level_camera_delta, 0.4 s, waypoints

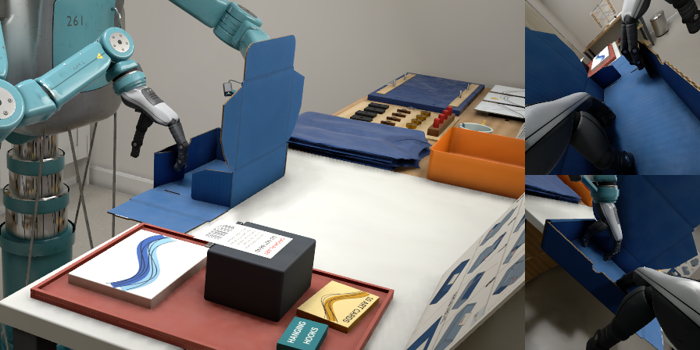R -165 435 1338, 0 100 1, 90 1 -43, 91, tips 15 -6 124, 21 100 125, 4 99 125. L 15 464 1370, 0 100 -1, 10 1 100, 65, tips 17 -6 124, 21 -86 125, 5 -85 125. Base. Camera 1281, 3 32 95, 100 -9 0

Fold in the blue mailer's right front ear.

R510500473504500499499t500500500i500499501m500499500 L500513504501500500499t499499500i500499500m500499500 B500500500
